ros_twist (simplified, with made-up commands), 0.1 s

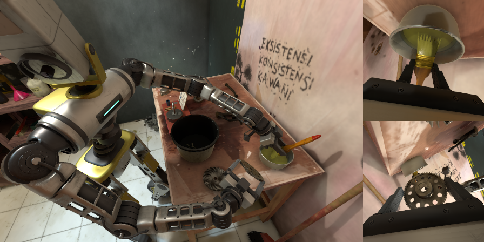R 566 73 881, 37 90 -22, -87 42 27, 100. L 697 243 860, 72 -6 -69, 9 100 1, 40. Base. Camera 479 -292 1474, -30 66 -69, 94 33 -9

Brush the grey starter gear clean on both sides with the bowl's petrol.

right_twist: {linear: {x: 0.000, y: 0.000, z: 0.000}, angular: {x: 0.00, y: 0.00, z: 0.00}}
right_gripper: {position: 0.090}
left_twist: {linear: {x: -0.005, y: 0.006, z: -0.024}, angular: {x: 0.00, y: 0.00, z: 0.00}}
left_gripper: {position: 0.030}
cmd_vel: {linear: {x: 0.000, y: 0.000}, angular: {z: 0.00}}
